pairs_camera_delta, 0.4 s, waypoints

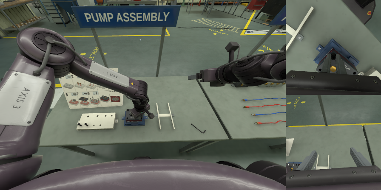R 279 -89 463, -8 -11 99, 99 -9 7, 92. L -16 147 638, 0 62 78, -79 48 -38, 12. Base. Camera 675, 0 -62 -78

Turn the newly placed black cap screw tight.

R: position x=+0 y=+0 z=+0 rotation rx=+0.0 ry=+0.1 rz=+0.0 | L: position x=+0 y=+0 z=+0 rotation rx=-0.1 ry=+6.1 rz=+7.7 grip=+15 | base forward=+0 left=+0 turn_left=+0.0
